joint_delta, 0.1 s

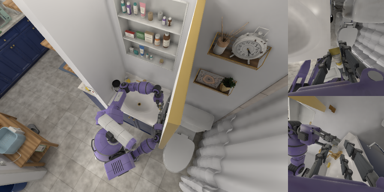R joints 24 -9 -7 115 -123 60 17, 517 151 1035, 45 89 -5, 27 -19 -95, 43. L joints 54 69 -20 103 -88 91 97, 544 240 1032, 4 -36 -93, 85 -48 23, 28. Torso joints 486. Camera 291 -248 2448, 8 42 -90, 95 -30 -6

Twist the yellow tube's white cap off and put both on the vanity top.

R512488493480487488497500 L500500500500500500500485
